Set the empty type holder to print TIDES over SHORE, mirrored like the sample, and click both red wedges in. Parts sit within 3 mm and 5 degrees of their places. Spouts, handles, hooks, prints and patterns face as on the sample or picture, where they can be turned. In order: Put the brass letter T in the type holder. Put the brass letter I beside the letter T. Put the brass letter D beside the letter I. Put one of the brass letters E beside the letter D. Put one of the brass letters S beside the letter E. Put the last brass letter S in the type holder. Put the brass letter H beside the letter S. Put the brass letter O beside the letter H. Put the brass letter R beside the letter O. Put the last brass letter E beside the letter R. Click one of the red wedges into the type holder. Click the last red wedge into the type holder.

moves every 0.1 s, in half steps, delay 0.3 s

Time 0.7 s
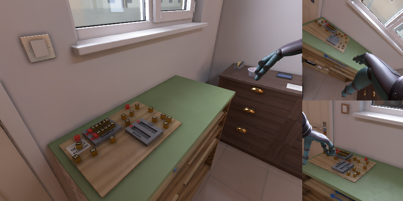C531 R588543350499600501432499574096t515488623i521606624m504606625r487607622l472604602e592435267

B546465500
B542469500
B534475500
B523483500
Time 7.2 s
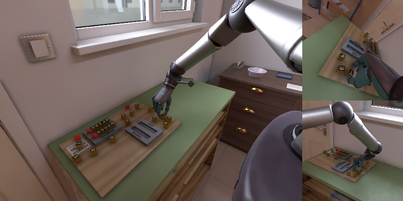C531 R511612407500600499424500435013t515527624i515567625m506543574r490540566l479539559e567502374

Rt501516496i502485496l501500497
Rt501514496m500500497r500500497
Rt501514496i502486496m500500497r500500497l501501498
R499490496t501515496i502486496m500500497l501501498
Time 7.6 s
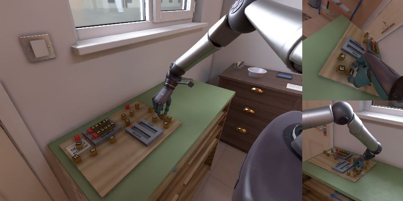C531 R511613407500600500424500435008t515531624i516564624m506544572r490540564l478539558e567502374

R500474493m500500497r500500497l500500498
R491456477m500500497l500500498
R481444452500496500500m500500497r500501497l500500498
R467448423500492500500
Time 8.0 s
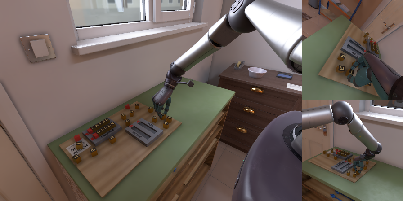C531 R511612407500600500424500435007t515532624i516563625m506544568r490540561l479540555e567502374

R455464399500488500500i502485495m500501497l500501498
R450482388500486500500e477448482
R452494392500486500500r499501499e472462485
R461496410e475472489
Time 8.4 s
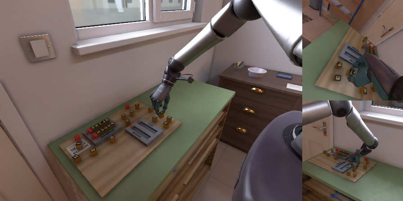C531 R508604399500600500426500433007t515532624i515564625m507544565r490541558l479540553e567493372

R472498434500492500500e483482493
R484498457r500502499l500501499e489490495
Re494496499
hold
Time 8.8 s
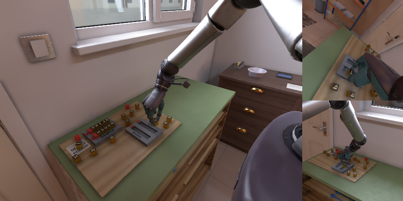C531 R500603382500600500431500428007t515532624i515564625m507545563r490542557l478541551e563486369

R499498496
hold
hold
hold
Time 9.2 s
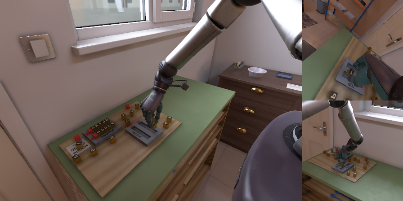C531 R499603379500600500432500427007t515532624i515564625m507545563r490543556l478542550e562485369

hold
R502506499
R503516498
R503524498
R503528498
R505528497
R505526497501500502500
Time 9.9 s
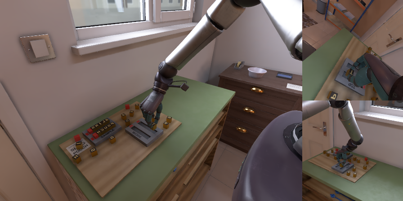C531 R499604378500600500432500427007t515532624i515564625m507545563r490543556l478542550e562486369

R505520497
R502516496
hold
hold
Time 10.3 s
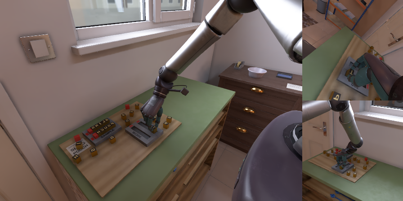C531 R499608378500600500432500427007t515532624i515563625m507545563r490543556l478542550e562489371

hold
R500500497t501508498i501493498
Rt500501500i500499500
Rt500498500i500502500
R500496497t500497500i500503500
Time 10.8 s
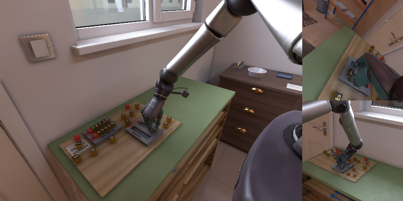C531 R499610378500600500432500427008t515531624i515563625m507545563r490543556l478542550e562490371

R500486497
R500474497t500501500i500501500
R496466498500502500500t500495500i500503500m500499504r500498503l500498503
R485464496500504500500i500504501m500498507r500499503l500499503
R461474491500508500500t500495500m500498507r500498506l501498506
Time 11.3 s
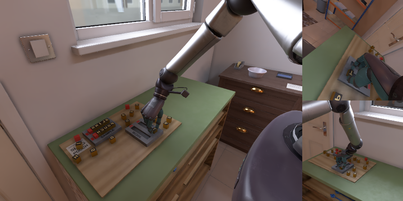C531 R499610378500600500432500427013t515528624i515566625m507545563r490543556l478542550e562490371

R435484485500512500500i500502500m500500506r500499504l501499503
R405494477500520500500i500501500m500501504
R383498473500524500500m500500502r500500502l500500502
R370498470501528502500m500501502r500500502
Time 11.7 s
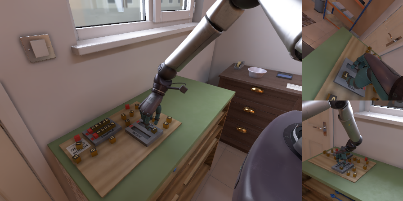C531 R496605377500600500430500429018t515523624i515570626m507542570r490541561l478540555e562486370

R363498470501530502500r500500502
R362498468501530502500r500500502l501500502
R359498468501530502500e401510472
R359498468501530502500
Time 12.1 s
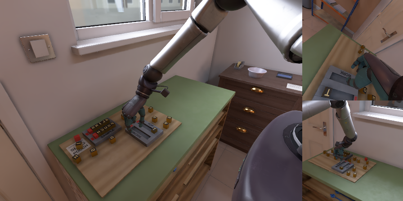C531 R477604373500600500421500439020t515523624i515571626m507543574r490541564l478539558e552487369

R360498469501530502500r500499501
R362496468501530502500
R365496469501530502500
R373498470501528502500
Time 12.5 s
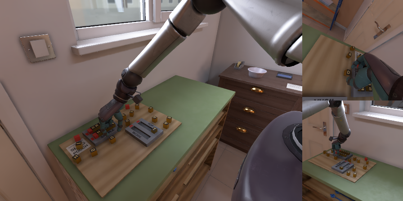C531 R454604368500600500412500453020t515523624i515571626m507544574r490541565l479539559e536489365

R385500474501524502500
R414508480501518502500
R441514486501512502500
R468514493
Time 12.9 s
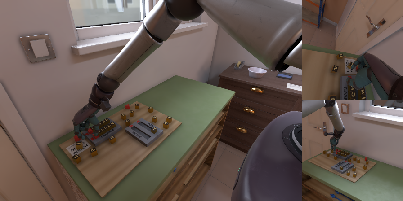C531 R432604363501600500405501468020t515523624i515571626m507544574r490540566l479539559e520492357

R488512496
R499506498501502502500
R502502499
hold
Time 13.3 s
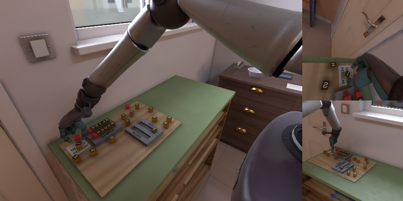C531 R422607361501600500403500475020t515523624i515571626m507544574r490540566l479539559e510496351

hold
hold
hold
hold
R506498501
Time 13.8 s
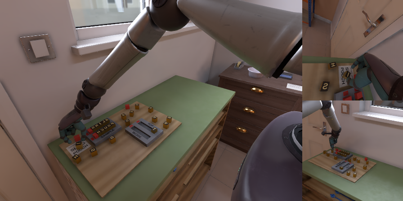C531 R422608361500600500403500475020t515523624i515571626m507544574r490540566l479539559e510497351

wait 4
R506502501
R507506500
R507516500
R507522500t500504500i500496500
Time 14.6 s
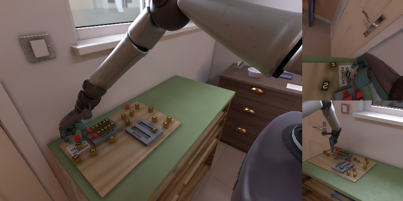C531 R422608361500600500403500475020t515523624i515571626m507544574r490540566l479539559e510496351

R506524501t500505499i500495499r500500499
R504520499t500504500i500495500r500501500
Rt500504500i500495500
hold
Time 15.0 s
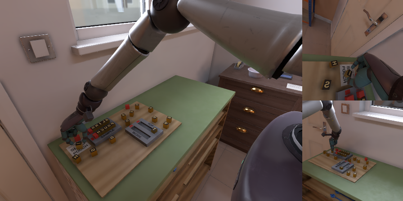C531 R423610361500600500403500475017t515525624i515569626m507544574r490540566l479539559e511498352

Rt500504500i500495500
Rt500501500i500499500
Rt501505498i501494498m500500499r500500499
Rt501512497i502488496m500500497r500500497l500500497
Rt502517495i503484494
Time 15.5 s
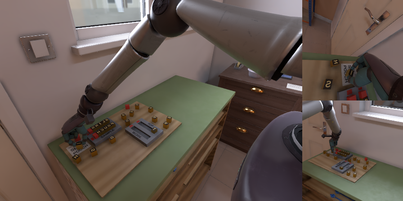C531 R423612361500600500403500475010t515529624i515564626m507544574r490541566l479539559e510500352

R504496502i502485495m500500497r500500497
R515482504500498500500i502484495m500500497r500500497l501501498
R530464508500494500500m500500497l501501498
R558442515500488500500m500500497r500500497l501501498
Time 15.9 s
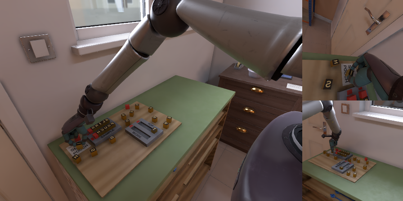C531 R423613361500600500403500475008t515530624i516562625m507544571r490541563l479539557e510500352

R588432523500482500500m500500497l500500498
R618446531499476498500m500500497r500501497l500500498e588444541
R637468537499470498500e599462545
R647486538497468500500m500500497r500501498l500501498e601478546
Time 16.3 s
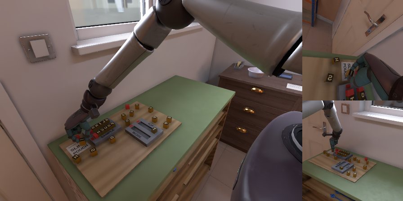C531 R428607363500600500404500471008t515530624i515562625m507544568r490541560l479541554e514496354

R650496538497466500500
R651496540499466498500m500501498r499501498
R651498540499466498500
R651498540499466498500
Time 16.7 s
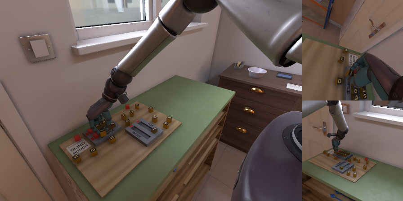C531 R449602369500600500410500456008t515530624i515562625m507544564r490542557l479541552e529488361

R650500538499466498500
R640500538500468500500
R624500532499472498500
R595498523499480498500
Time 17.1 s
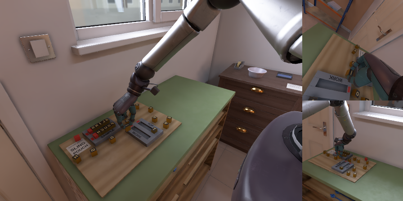C531 R474601376500600500420500440008t515530624i515562625m507545563r490542556l478542551e546486367

R565498515499486498500
R537498508
R517500503
R507504500
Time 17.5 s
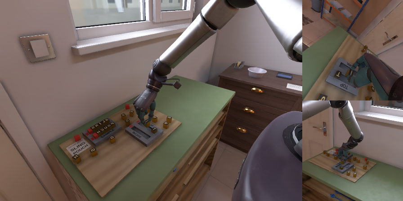C531 R493601381500600500430500429008t515530624i515562625m507545563r490542556l478542551e558486369

R502506499
R499506498
R499506498
hold
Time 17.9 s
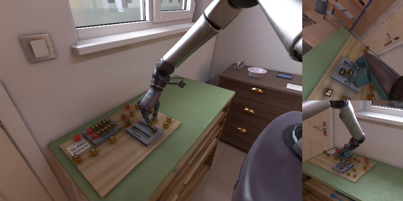C531 R496602382500600500431500427008t515530624i515562625m507545563r490542556l478542551e561486369

hold
hold
hold
hold
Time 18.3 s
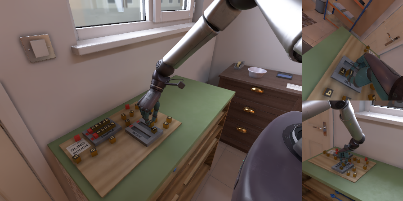C531 R496603382500600500431500427008t515530624i515562625m507545563r490542556l478542551e560487370

hold
R500498497
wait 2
R498506497
R497516495
R498524494
R501528494
R504528495
R504526495
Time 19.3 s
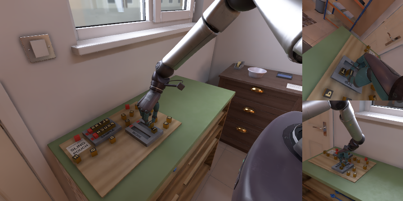C531 R495605382500600500431500427008t515530624i515562625m507545563r490542556l478542551e560488370

R504520495
R502514496
hold
hold
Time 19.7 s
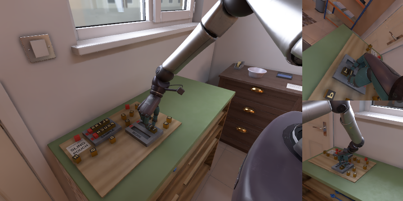C531 R496609381500600500431500427008t515530624i515561625m507545563r490542556l478542551e559491371

Rt501517495r500501500
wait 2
Rt500509498i501492498
Rt501500500i500499500r500499500
Rt500498500i500502500
R502498499t500496500i500504500
R502488499
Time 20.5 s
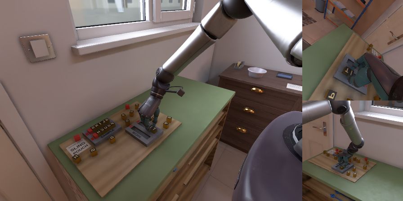C531 R496610381500600500431500427009t515529624i515562625m507545563r490543556l478542551e559492371

R502474499t500501500i499500500
R498466497t500497500i500505500m500499505r500499502l500499501
R492464496i500506500m499498507r500499506l500498505
R473472490t500496500m499499504r500499506l500499504
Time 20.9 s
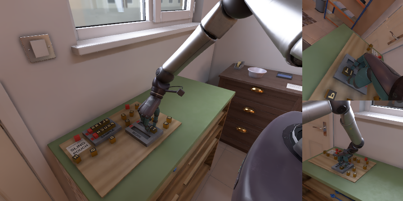C531 R496610381500600500431500427015t515526624i515566625m507545563r490542556l478542551e559492371

R448484483m500500506r500500503
R415494474m500500505r500500502l500500502
R388498467r500500502e418514492
R369498461m500500502r500500502e405518487
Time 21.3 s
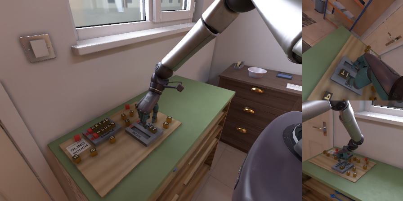C531 R492605380500600500431500427020t515523624i515571625m506543570r490541562l478540556e558488370

R363498455r500500502l501500502e398520482
R369500458501502502500r500500502
R383502463
R411510472l500499501
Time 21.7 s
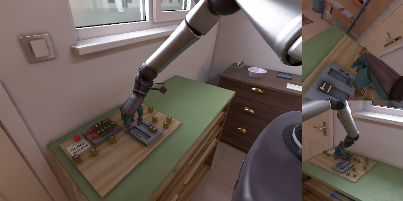C531 R475604375500600500432500427020t515522624i515572625m506543574r490541564l478540557e548490369

R439514480
R467516489
R487512495
hold
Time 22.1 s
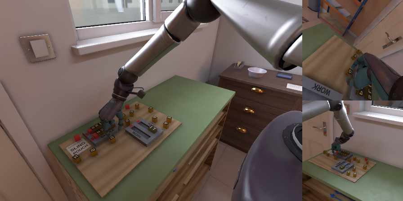C531 R456606369500600500431500428020t515522624i515572625m507543574r490541566l478539559e532495365

R502502499
hold
hold
hold
